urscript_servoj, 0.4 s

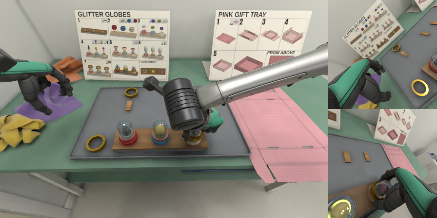R joints 124 29 -112 129 -104 99 -35, 409 -92 70, 1 1 -100, 68 -73 -1, 50, tips 15 13 125, 24 78 125, 6 78 125, -10 41 57, -21 40 52. L joints 139 92 -111 135 79 -72 36, 442 280 164, 0 1 -100, -99 16 0, 55, tips 15 -11 124, 24 -82 126, 6 -81 125, -10 -40 66, -21 -39 60. Torso joints 174. Base. Head 0 35. Camera 180 0 415, 68 0 -74, 0 -100 0
servoj([2.1658, 0.5075, -1.9491, 2.2576, -1.8106, 1.7362, -0.6146]) # right
rq_move(122) # right
set_thumb([0.015, 0.013, 0.125]) # right
set_index([0.024, 0.078, 0.125]) # right
set_middle([0.006, 0.078, 0.125]) # right
set_ring([-0.010, 0.041, 0.057]) # right
set_little([-0.021, 0.040, 0.052]) # right
servoj([2.4312, 1.6030, -1.9410, 2.3551, 1.3756, -1.2499, 0.6342]) # left
rq_move(109) # left
set_thumb([0.015, -0.011, 0.124]) # left
set_index([0.024, -0.082, 0.126]) # left
set_middle([0.006, -0.081, 0.125]) # left
set_ring([-0.010, -0.040, 0.066]) # left
set_little([-0.021, -0.039, 0.060]) # left
set_torso([0.174])
set_base([0.000, 0.000, 0.0000])
set_head([-0.0020, 0.6119])

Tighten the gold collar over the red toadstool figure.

servoj([2.2079, 0.2934, -2.0412, 1.8731, -1.2459, 1.7984, 0.0201]) # right
rq_move(162) # right
set_thumb([0.017, 0.032, 0.122]) # right
set_index([0.023, 0.068, 0.124]) # right
set_middle([0.006, 0.069, 0.123]) # right
set_ring([-0.010, 0.043, 0.056]) # right
set_little([-0.021, 0.041, 0.051]) # right
servoj([2.4335, 1.5993, -1.9478, 2.3531, 1.3738, -1.2464, 0.6362]) # left
rq_move(108) # left
set_index([0.024, -0.081, 0.126]) # left
set_base([0.000, 0.000, 0.0003])
set_head([-0.0043, 0.6135])
